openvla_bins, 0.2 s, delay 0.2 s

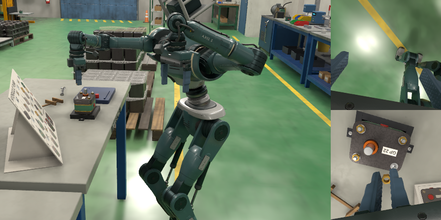R -409 -132 1722, -2 94 33, 45 31 -84, 13. L 32 -86 1250, -2 95 32, -58 -27 76, 110. Base. Camera 623, 3 -94 -33

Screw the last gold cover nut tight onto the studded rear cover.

127 140 129 129 118 124 0 128 128 128 128 128 128 255 128 128 128
